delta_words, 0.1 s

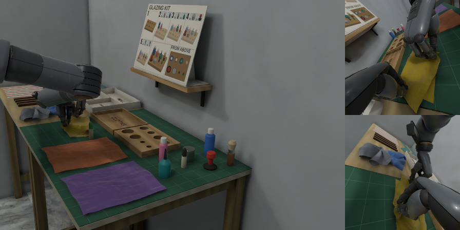R -448 494 1314, -1 100 4, 1 -4 100, 0, tips 15 38 123, 24 52 125, 6 49 124, -14 43 57. L -434 498 1446, 3 100 -1, -93 4 35, 0, tips 16 -45 123, 24 -51 125, 6 -46 123, -14 -43 56. Base. Camera 531, 1 32 95, 100 -5 0

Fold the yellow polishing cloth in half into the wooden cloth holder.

R right 4 up 5t507537481i498478489m500481488r500500500 L right 2 up 4 ccw 1t508462478i498523489m500517489r500501500 B500500500
